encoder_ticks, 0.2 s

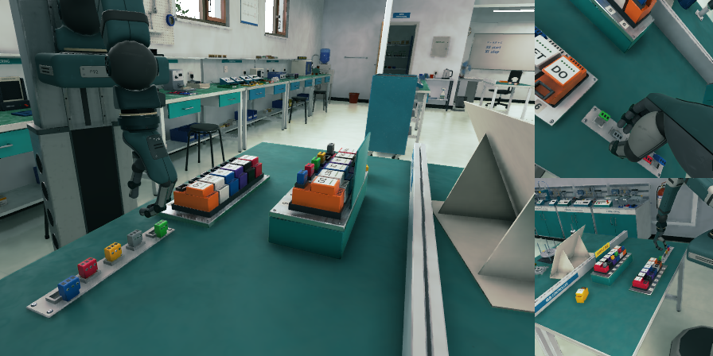R joints 12 51 103 20 -30, 515 -101 871, -48 -21 -85, 82 24 -52, 25, tips 16 27 124, 21 67 125, 4 67 126. Torso joints 743. Base. Camera 1078 -354 1128, -65 68 -34, 71 70 3
2185,2629,3216,2276,1704,25,16,27,124,21,67,125,4,67,126,743,0,0,2048

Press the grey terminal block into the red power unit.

2208,2679,3170,2276,1680,25,15,27,124,21,67,125,4,67,126,743,0,0,2048
